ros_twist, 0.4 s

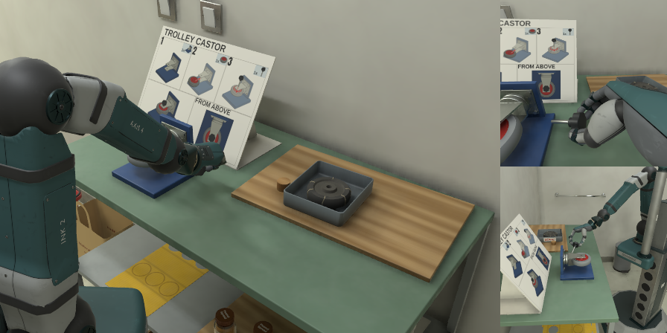R 203 500 945, -30 58 -76, 86 51 5, 30, tips 15 24 124, 21 69 126, 4 69 125. Base. Camera 357 -485 1550, -3 85 -52, 100 4 1

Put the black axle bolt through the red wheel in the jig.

twist: {linear: {x: -0.049, y: 0.027, z: 0.093}, angular: {x: -0.20, y: -0.46, z: 0.49}}
gripper: {position: 0.016}
thumb: {thumb_x: 0.000, thumb_y: 0.000, thumb_z: 0.000}
index: {index_x: 0.000, index_y: 0.000, index_z: 0.000}
middle: {middle_x: 0.000, middle_y: 0.000, middle_z: 0.000}
cmd_vel: {linear: {x: 0.000, y: 0.000}, angular: {z: 0.000}}
